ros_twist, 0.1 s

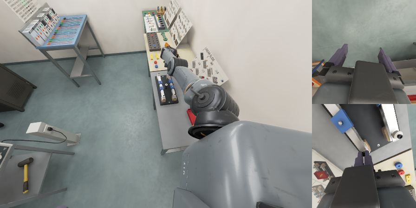R 220 -851 943, -1 0 -100, 100 -1 -1, 9. L 579 275 968, 0 0 -100, 0 -100 0, 94. Base. Head -77 60. Camera 175 -65 1673, 11 -49 -87, -98 -22 0

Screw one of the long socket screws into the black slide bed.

right_twist: {linear: {x: 0.000, y: 0.000, z: 0.000}, angular: {x: 0.00, y: 0.00, z: 0.00}}
right_gripper: {position: 0.024}
left_twist: {linear: {x: 0.000, y: 0.000, z: 0.000}, angular: {x: 0.00, y: 0.00, z: 0.00}}
left_gripper: {position: 0.094}
cmd_vel: {linear: {x: 0.000, y: 0.000}, angular: {z: 0.00}}
head: {pan: 0.00, tilt: 0.00}
